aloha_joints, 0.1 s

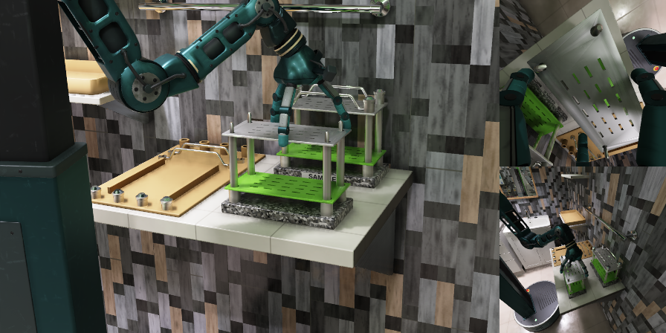R joints 53 20 102 -15 -83 -160, 334 -384 169, 1 -3 -100, -24 97 -3, 148, tips 0 -89 150, 77 45 150, -77 44 150. Torso joints 766. Base. Camera -945 -521 525, 93 18 -32, 18 -98 -3
[0.919, 0.341, 1.780, -0.270, -1.443, -2.791, 1.00, 0.000, -0.089, 0.150, 0.077, 0.045, 0.150, -0.077, 0.044, 0.150, 0.766, 0.000, 0.000, 0.000]

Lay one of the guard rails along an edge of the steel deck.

[0.919, 0.343, 1.784, -0.270, -1.449, -2.793, 1.00, 0.000, -0.089, 0.150, 0.078, 0.045, 0.150, -0.077, 0.045, 0.150, 0.767, 0.000, 0.000, 0.000]
